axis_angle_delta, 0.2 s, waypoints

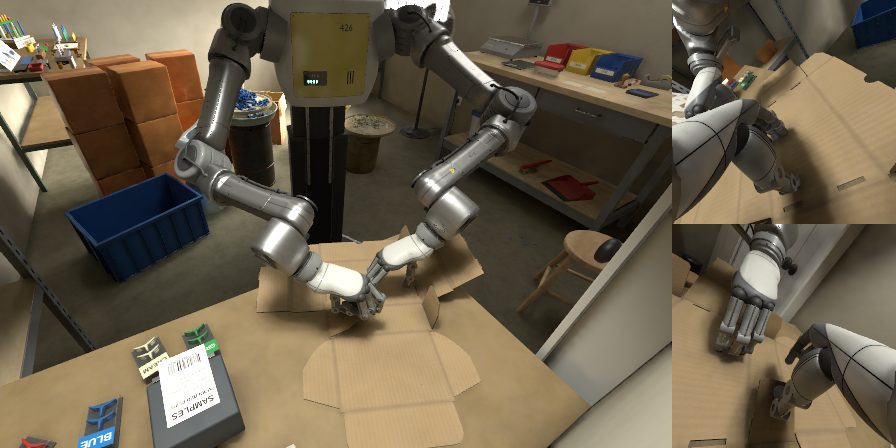R 722 -46 40, 14 28 -95, 44 84 31, 23, tips 15 25 122, 17 81 123, 7 47 80, -11 44 72. L 641 53 19, 7 -1 -100, 0 100 -1, 65, tips 12 -11 134, 25 -92 136, 6 -92 135, -11 -93 131. Base. Camera 1121 -200 618, -76 18 -63, 20 98 3

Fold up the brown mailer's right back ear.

right position: 0.2 1.2 -2.3; rotation: 0.36 -0.84 -0.42 0.3; gripper: 2.8; thumb: -0.1 -0.5 0.1; index: 0.0 0.0 0.0; middle: 0.0 0.1 0.0; ring: 0.0 0.0 0.0
left position: 0.0 0.1 -0.9; rotation: 0.85 0.08 0.51 0.5; gripper: 6.9; thumb: 0.0 0.1 0.0; index: 0.0 -0.6 0.0; middle: 0.0 0.0 0.0; ring: 0.0 0.0 0.0
base: 0.0 0.0 0.0
